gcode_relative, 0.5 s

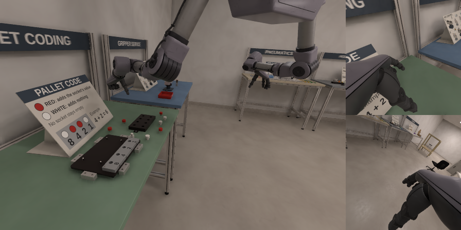R 330 -511 1060, 12 -3 -99, -31 -95 -1, 96, tips 15 -12 123, 26 105 124, 5 106 125, -16 106 122, -40 102 103. L 549 421 1037, 26 -30 -92, -85 -52 -7, 62, tips 15 6 125, 25 -98 125, 5 -44 74, -11 -40 66, -27 -38 59. Base. Camera -431 597 1301, 81 -44 -39, -46 -89 6

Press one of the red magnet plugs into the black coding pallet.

T2 G91 G1 X-21.1 Y1.3 Z-19.4 A-10.5 B-13.5 C-3.4 S62.1
